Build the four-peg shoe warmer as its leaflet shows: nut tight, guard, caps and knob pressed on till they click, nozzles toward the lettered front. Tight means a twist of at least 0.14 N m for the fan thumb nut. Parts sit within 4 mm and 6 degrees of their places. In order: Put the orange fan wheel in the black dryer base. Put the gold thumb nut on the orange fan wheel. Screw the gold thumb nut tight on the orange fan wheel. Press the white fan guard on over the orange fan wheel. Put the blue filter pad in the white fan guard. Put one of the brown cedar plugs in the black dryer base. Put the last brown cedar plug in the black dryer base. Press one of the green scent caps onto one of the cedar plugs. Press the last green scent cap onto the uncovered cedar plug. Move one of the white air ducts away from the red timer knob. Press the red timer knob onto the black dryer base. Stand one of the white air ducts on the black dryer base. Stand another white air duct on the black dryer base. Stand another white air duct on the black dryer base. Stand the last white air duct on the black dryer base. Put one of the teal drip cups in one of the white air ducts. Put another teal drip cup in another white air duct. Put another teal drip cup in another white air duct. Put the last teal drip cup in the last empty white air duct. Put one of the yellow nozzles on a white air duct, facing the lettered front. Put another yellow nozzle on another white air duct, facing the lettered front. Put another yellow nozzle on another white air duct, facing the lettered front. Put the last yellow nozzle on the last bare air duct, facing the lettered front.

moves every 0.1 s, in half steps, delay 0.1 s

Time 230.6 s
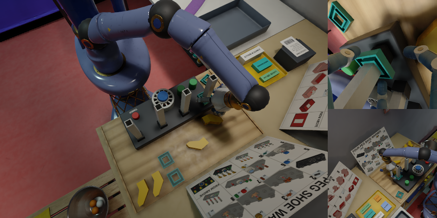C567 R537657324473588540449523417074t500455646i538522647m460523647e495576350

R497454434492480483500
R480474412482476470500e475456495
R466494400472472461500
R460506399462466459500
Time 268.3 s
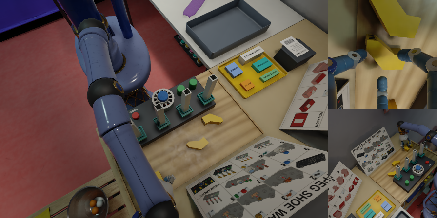C567 R483668242488597520485478597054t500465646i530518646m470517647e453594301

R500524500
R500514500i497498499m504498499
Rt500506499i492496498m508495498
Rt500509497i489493496m512493496
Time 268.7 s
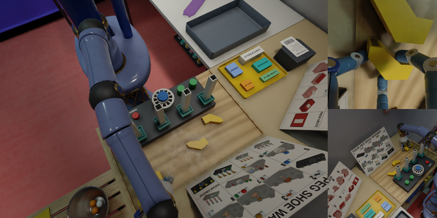C567 R483673242488597520485478597045t500470646i527515646m474515646e453597301

hold
Rt500504498i489495496m510497496
Ri487495496m509500497
hold
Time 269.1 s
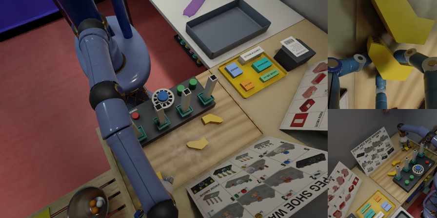C567 R483674242488597520485479597037t500475644i526513646m477510645e453597301

Rt500502500i487496496m510501498
Ri488496496
Rm510502497
R500496500t500501500i489497497m510502497
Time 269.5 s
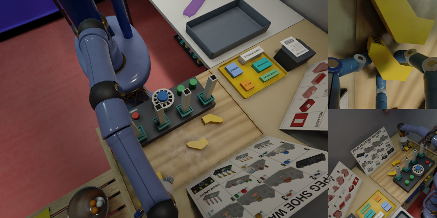C567 R483674242488597520485479597037t500476645i526514646m477511646e453597301

R500486502498502500500t500499500i490497497m509503497
R500470502494504503500t500498500i491498497m508503498
R497442508487510506500m507502498
R496418515479514509500i492499498m505500499
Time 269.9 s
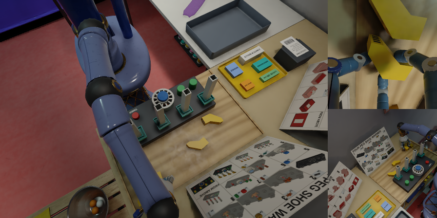C567 R483669243487598517488482598039t500474645i526513646m477514645e453592302

R492400527469520512500t500499501
R489392538460528516500
R486396546452534517500t500501500i494498499m504497499
R487404550446538520500
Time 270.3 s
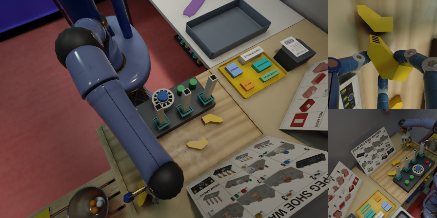C567 R480645249478597490509513599040t500473646i525513646m476514646e450556319

R487414550444540522500
R487424548445540524500
R487430548443542524500
R487434548443542522500
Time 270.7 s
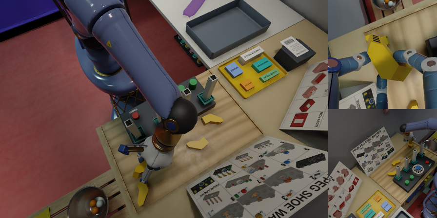C567 R477629258459584464529550582039t500473646i525513646m476513646e453544336

R487434550443542522500
R483432555443542524500m505500498
R480430561445542526500
R477428570445540524500
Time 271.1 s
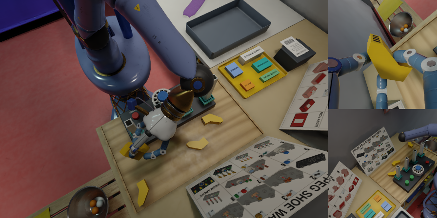C567 R471611271432553449538585537039t500473646i525513646m476513646e460539351

R474432574452536521500
R471446579460530518500
R473478570472524514500e516500526
R477508556479518511500m505500499
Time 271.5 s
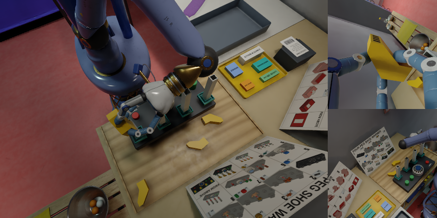C567 R465600285418531452534594504039t500473646i525513646m476513646e461537357

R488526532487512510500
R496528513493508507500i495498498
R501518504496506503500
hold
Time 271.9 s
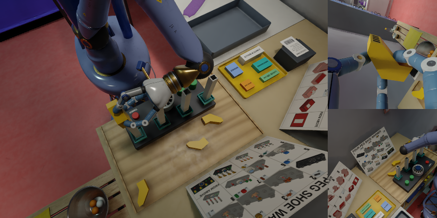C567 R463604291413522456528596493039t500473646i525513646m476514646e465539359

R500500500
Ri494499498
Rt500501499i493498497m506499498
R502504502501498504500t500502499i492497497m507498498
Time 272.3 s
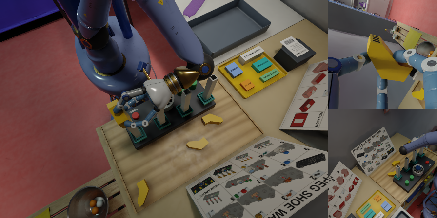C567 R463605291413522456528596492039t500474645i525513646m476514646e466540358

R505508503501496508500m508498498
R506510503499494508500
R504510501499496506500i492498498
R502510502501498504500
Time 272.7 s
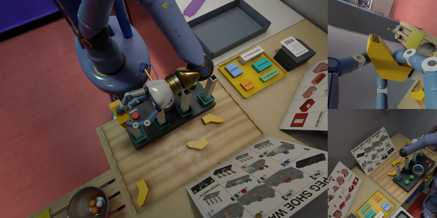C567 R464606292413518453524597493038t500474645i525513645m477513646e468541358

R502512502501498504500
R500512502m507499498
R500510500i491498497
R500510500
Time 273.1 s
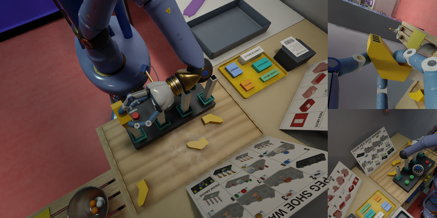C567 R464609292413516453522597493038t500474645i525513646m477513646e470542358

R500510500
R500512500
R500512500502498498500
R500510500m508499498
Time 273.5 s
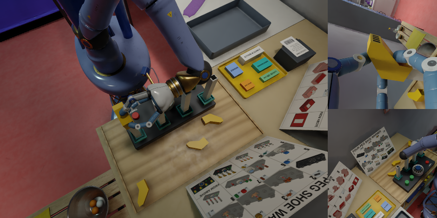C567 R464611292413516453522597493038t500474645i525513646m477513646e471544357

R498508500501500496500
R498510498
R498510498504500497500
R498510500504500497500
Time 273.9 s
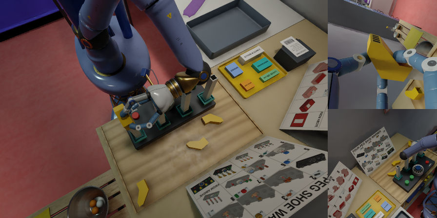C567 R464614292414519453524597495038t500474645i525513646m477513646e471544357

R498510500501500496500
R500508500
R500498500500500502500i491498497
R500496500499500504500t500501500i490498497
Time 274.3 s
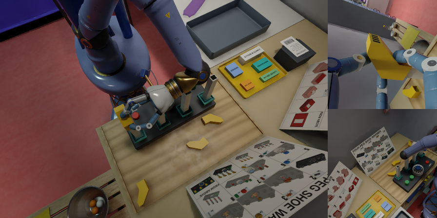C567 R464615292415522453527596496038t500474645i525513646m477513646e471543357

Rm508500497
hold
hold
hold
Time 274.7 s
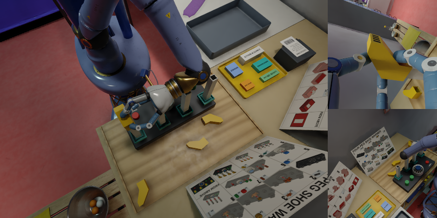C567 R464615292414521453526596496038t500474645i525513646m477513645e471543357

Ri494498499m505500499
R502500500t500501500i499500500m501500500
Rt500499500i501500500m499500500
Rt500498500i501501500m499501500
Rt500497500i501501500m498501500
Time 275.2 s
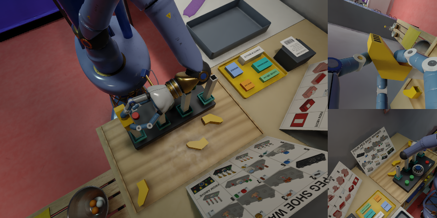C567 R464615292414521453526596496039t500474645i527514646m476513646e471543357

Rt500497500i502501500m498502500
Rt500497500
Rt500497500m498501500
Rt500497501i501501500m498501500
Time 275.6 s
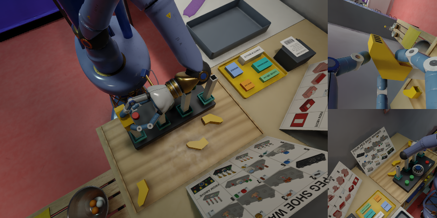C567 R464614292414521453526596496046t500470645i529515646m474515646e471543357

Rt500497501i501502500m498502500
Rm498501501
hold
R504498501
R513492506502500498500
R529482508503500494500
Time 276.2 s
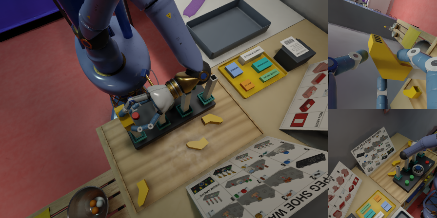C567 R464614292414521453526596496051t500467646i530517646m471517647e471543357

R553468501508500487500
R575468488515502478500t500498500i501501500m499501500
R589482471520502467500
R590508461525500460500
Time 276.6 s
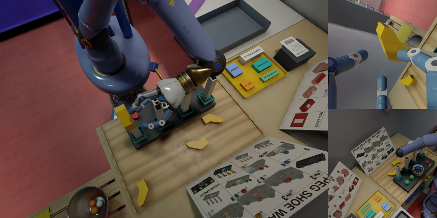C567 R476609292417533455536593502052t500466646i530517646m471517647e470543357

R582536462532500453500
R568556468535500447500
R555564476535502445500
R546564481532502443500
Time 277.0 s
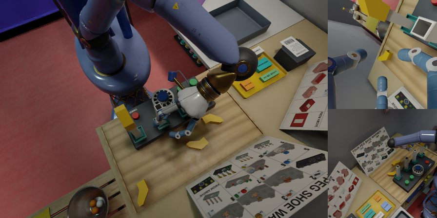C567 R495619284436571470568570522054t500465646i531518646m470517647e471548347

R542566482530502441500
R542568484530504439500
R546572483530504439500
R550578483528504440500
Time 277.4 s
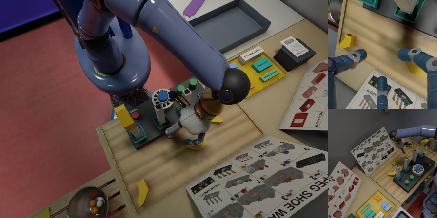C567 R504632282466593489588536531054t500465646i531518646m470517647e466548340

R556588484526504442500
R555594486523502450500
R541594490519502461500
R523582495512502472500
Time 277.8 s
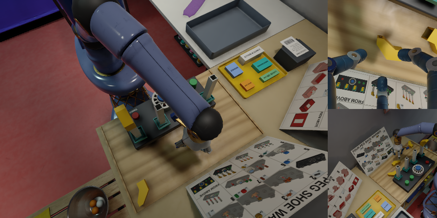C567 R517651280504600508595493531054t500465646i531518646m470517647e461555327

R510558497508502483500
R502536500503500490500
hold
R498504500
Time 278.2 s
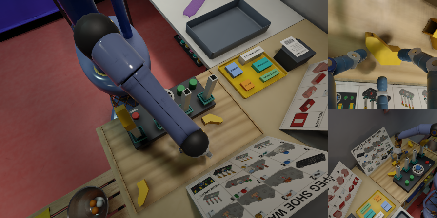C567 R521664279518597515593478530054t500465646i531518646m470517647e459561319

hold
hold
R500508502
R500518502
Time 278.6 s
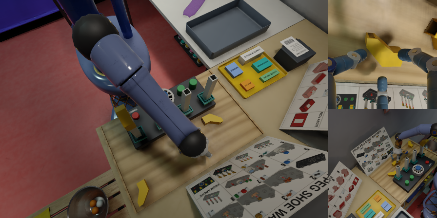C567 R521665279519597514593478530054t500465646i531518646m470517647e458561319

R500530500
R500534500t500502500i498499500m503498500
R500530500t500504500i496498500m504498500
R500524500i496498500m504498500
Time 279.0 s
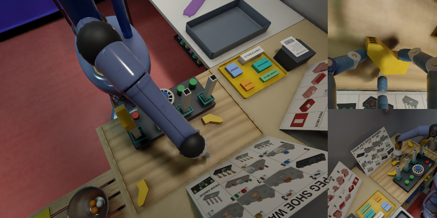C567 R521672279519597515593478530050t500467646i529517646m472516647e460565317

Rt500501500i499499500m502499499
Rt500504499i495497498m507496498
Rt500507498i490494497m510494496
Rt500508498i489494496m511494496
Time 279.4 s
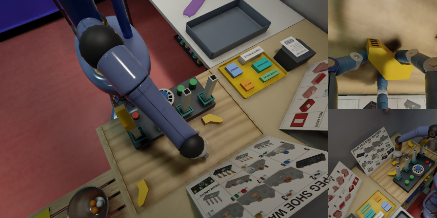C567 R521673279519597514593478530041t500471645i526514646m476513646e460566317

R500500500
Rt500503499i489495496m509499497
Rm509500497
Rm510500497
Ri488496496
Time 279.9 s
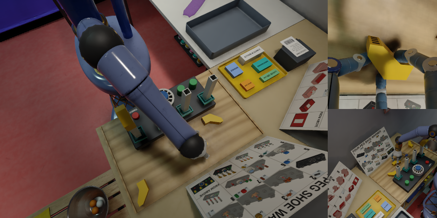C567 R521673279519597514593478530038t500474645i526514646m477511645e460566317

R500498500t500501500i490497497m509501498
R500486500498498502500i491498497m508502498
R498468502497500506500t500499500i492498498m507502499
R491442509492500513500m507502499
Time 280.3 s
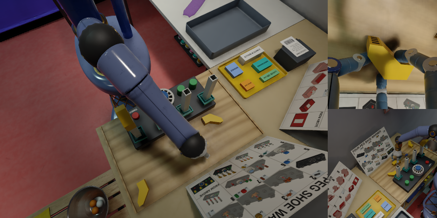C567 R521671279517598514593479530038t500474645i526514646m477512645e460565317

R482418519487500522500i492499498
R476400528478502533500t500499500i493499498m506502498
R470394530472504542500
R470398530467504551500m506501498
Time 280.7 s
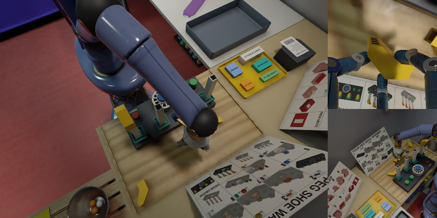C567 R516653283499600501595501531040t500472645i527515646m477513646e462554329

R471406526463504556500t500499501m505500499
R473412524462506558500
R475418522464506558500i492498498
R475420522466506559500
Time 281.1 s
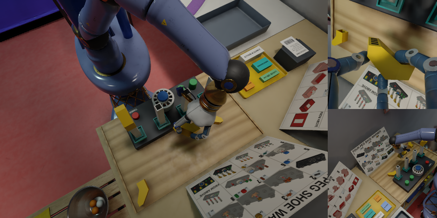C567 R509633288461589476587544522042t500471646i526515646m477514646e470547346

R471418524466504561500
R466412529468504561500
R462410534470504559500
R453416539473504552500i493499498m506499498
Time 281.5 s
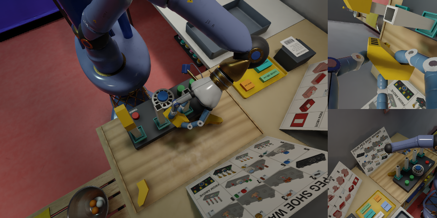C567 R501613292429558459561579505042t500471646i526515646m476514646e478550355

R448430546478504545500
R448464550485502534500
R458498546487502524500t500502500i495497499m504497499
R474518532492502515500
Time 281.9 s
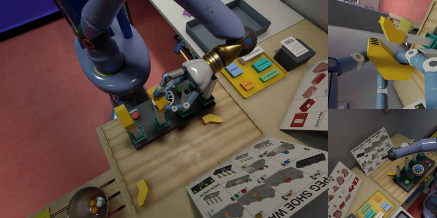C567 R490601302417529453537593492041t500471646i526515646m476514646e477546363

R488524516495502511500t500501499
R497518505m505499498
Rm505500498
R498500500
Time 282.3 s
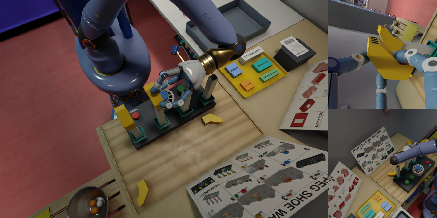C567 R488605305415522453531594488040t500472645i526514646m476512646e479547365

hold
R500500500t500502500i493498498m506500499
R500504502496502503500t500503499i491497497m507499498
R501510504493502507500
R502512502493502507500m508499498
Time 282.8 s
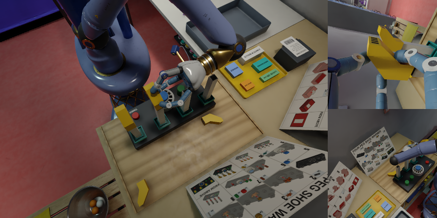C567 R488605305414521453530594487040t500473645i526514646m476512646e479548365

R502512500t500501500
R500510500
R500510500498500500500
R500512500i491497497
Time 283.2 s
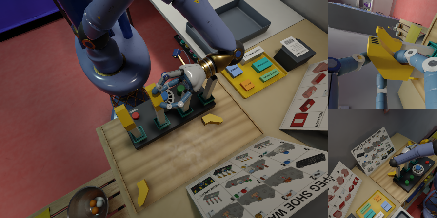C567 R488608305413517454527595484039t500473645i526514646m477512646e482550365

R500512500500500500500
R498510500
R498510500
R498512500502500498500m508500498
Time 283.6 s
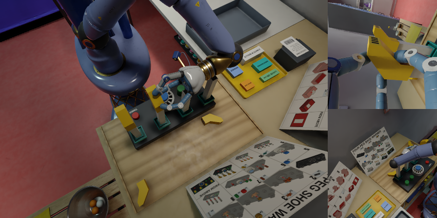C567 R488610305413517453527595483039t500473645i526514646m477512646e483551364

R500512500
R500510500501500496500i490497497
R500510498503500495500
R498510498
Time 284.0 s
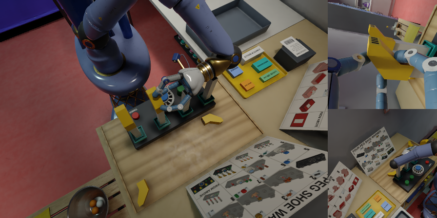C567 R488613305413518454529594484039t500473645i526514646m477512646e483552364

R498510500502500498500m509500497
R500510500501500496500
hold
Rt500501500m507500498
